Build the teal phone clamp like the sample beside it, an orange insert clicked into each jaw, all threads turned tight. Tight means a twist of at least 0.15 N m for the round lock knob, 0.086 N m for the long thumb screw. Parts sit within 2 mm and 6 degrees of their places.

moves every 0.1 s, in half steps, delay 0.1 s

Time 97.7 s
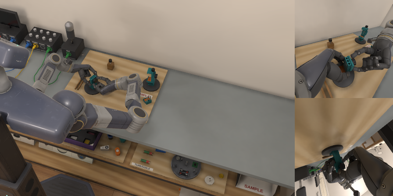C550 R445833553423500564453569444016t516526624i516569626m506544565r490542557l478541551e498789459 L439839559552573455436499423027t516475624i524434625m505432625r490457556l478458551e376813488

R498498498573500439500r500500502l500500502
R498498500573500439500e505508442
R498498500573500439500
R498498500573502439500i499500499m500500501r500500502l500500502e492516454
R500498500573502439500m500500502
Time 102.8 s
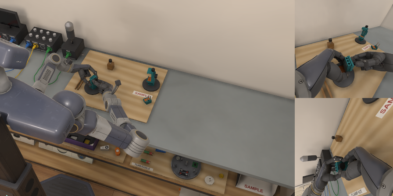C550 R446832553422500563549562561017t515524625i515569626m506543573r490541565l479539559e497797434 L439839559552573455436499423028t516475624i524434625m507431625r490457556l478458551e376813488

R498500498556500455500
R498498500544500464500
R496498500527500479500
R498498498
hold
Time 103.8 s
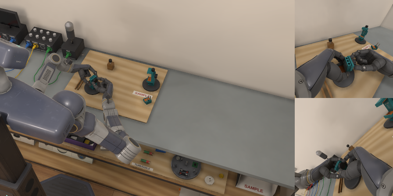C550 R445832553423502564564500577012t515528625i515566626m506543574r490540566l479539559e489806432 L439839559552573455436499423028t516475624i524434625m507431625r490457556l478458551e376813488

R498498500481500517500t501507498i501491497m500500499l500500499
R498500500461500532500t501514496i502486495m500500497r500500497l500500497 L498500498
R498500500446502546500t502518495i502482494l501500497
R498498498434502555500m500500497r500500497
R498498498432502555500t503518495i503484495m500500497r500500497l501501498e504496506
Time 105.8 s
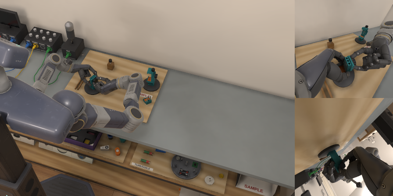C550 R445832553424502565443547432009t515530624i516563626m507545563r490542556l478542551e491794465 L439839559552573455436499423028t516475624i524433625m507432625r490457556l478458551e376813488

hold
hold
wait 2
Rt502508498i501491498
Rt501500500i500499500
Rt500498500i500501500
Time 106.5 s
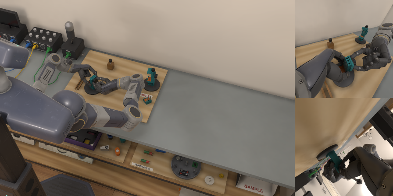C550 R445832553424502565442543431010t515530624i516563626m507545563r490542556l478542551e491794466 L439839559552573455436499423028t516475624i524433625m507432625r490457556l478458551e376813488

Rt500497500i500502500
Rt500497500i500503500
R498498498t500497500i500503500
Rt500499500i500503500m500499503r500499502l500499501
Rm500499506r500497503l500498504
Ri499501499m500500506r500499506l500499503
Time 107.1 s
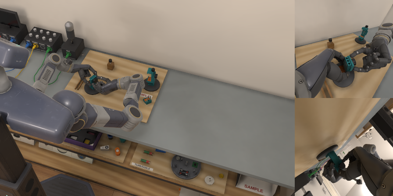C550 R445832553424502565442543430016t515525624i516569626m507544564r490541557l478541552e491794466 L439839559552573455436499423028t516475624i524434625m507431625r490457556l478458551e376813488

Rm500500506r500500504l501499505 Lt501479494i498510497m499511496
R498498498512500489500m500500506r500500503e512492495
R498498498531498473500m500499504r500500502l501499504
R498500498550498458500m500500502r500500502l500500502
R498500498566498445500i500499500r500500502l500500502
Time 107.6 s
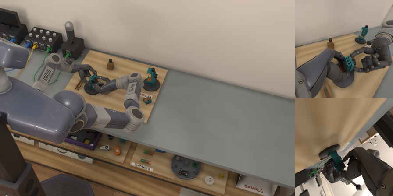C550 R445832553424502564447555436016t515525624i515569625m507543573r490540563l479539558e493793463 L439839559552573455436499423028t516475624i524434625m507432625r490457556l478458551e376813488

R498498498573498439500r500500502e517506435
R500498500573498437500r500500502
R498500500573498439500m499500501e503514438
R498500500573498439500
R500498500573500437500
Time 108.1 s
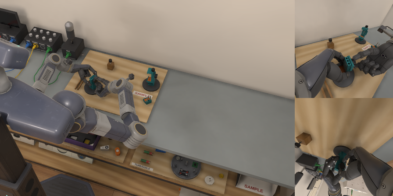C550 R445833553423502564501600498016t515525624i515569625m506543574r490540566l479539560e497796445 L439839559552573455436499423027t516475624i524434625m507432625r490457556l478458551e376813488

R498496498575500437500e475530443
R496496498575498439500
R498498500573498439500
R500500500571500441500
R500500500570500443500
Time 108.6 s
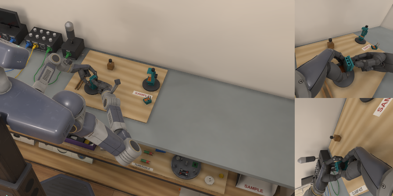C550 R445832553423502564553560561016t515525624i515569625m506543574r490540566l479539560e490804430 L439839559552573455436499423027t516475624i524434625m507432625r490457556l478458551e376813488

R500498500564500447500
R498498500554500454500e491510514
R498498498539500468500
R496498498517500487500
R498498498504500498500
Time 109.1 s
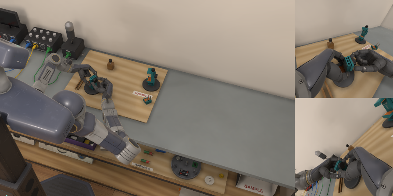C550 R445832553424502565565500576016t515525624i515569625m506543574r490540566l479539560e489805432 L439839559552573455436499423027t516475624i524434625m507432625r490457556l478458551e376813488

hold
R500498500
hold
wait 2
R500500498500500504500t500504500i500497500
R500500496502498506500t500505500i500496500
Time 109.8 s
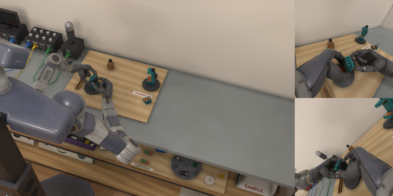C550 R445832553424502565565500576016t515525624i515569625m506543574r490540566l479539560e489805432 L439839559552573455436499423027t516475624i524434625m507432625r490457556l478458551e376813488

R500500498t500505500i500496500
R500498500496500502500t500504500i500496500
R498498500481500515500t500499500i500495500
R498498500463500532500t501504499i500496499
R498498500450500542500t502512497i501491497m500500497r500500498l500500498
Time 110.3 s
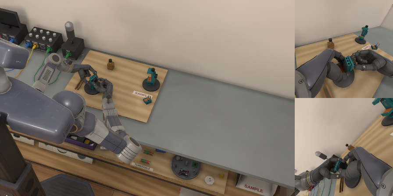C550 R446832553423500564564505577011t515529625i515565626m506543574r490540566l479539560e490804433 L439839559552573455436499423027t516475624i524434625m507432625r490457556l478458551e376813488

R498500498442500547500t503519494i502486495r500500497
R496500498442500547500t503519494i502486495m500500497r500500497l501500497
R496498500446500544500t503519494i502485495m500500497r500500497e523474519
R498500500448498542500m500500497r500500497l501501497 Lt500479494
R498500500448498540500m500500497r500500497e536456538
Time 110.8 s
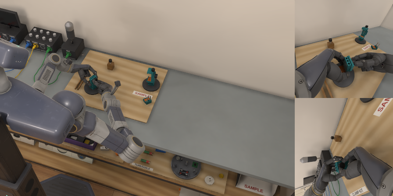C550 R445832553424499565546569555009t514530624i516564625m506543571r490540563l479539557e494799432 L439839559552573455436499423027t516475624i524434625m507432625r490457556l478458551e376813488

R498500500450500540500t503518495m500500497r500500497l500500498
R498500498450500542500m500500497r500500497l500500498
R498500498448500542500e510482538
R498500500446498544500m500500497r500501498l500501498
R498500500444498547500
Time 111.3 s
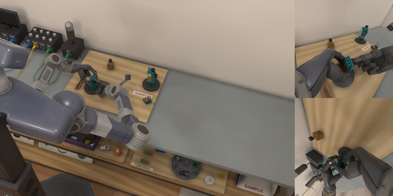C550 R445832553424500565510599512009t514530624i515564625m506543566r491540558l479540553e500791442 L439839559552573455436499423027t516475624i524434625m507432625r490457556l478458551e376813488

R498500498442500549500e498490552
R498500498440500551500m500501499r499501499l500501499
R498500498438500551500
R498500498438500551500
R498500498442498549500t503518494r500502499e475500561
